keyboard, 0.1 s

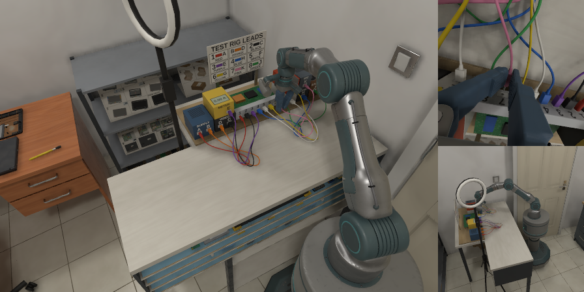R 230 811 978, -4 100 -2, -90 -4 -43, 8. Base. Camera 873, -4 73 68, 100 6 0

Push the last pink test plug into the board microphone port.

> a1 w2 x2
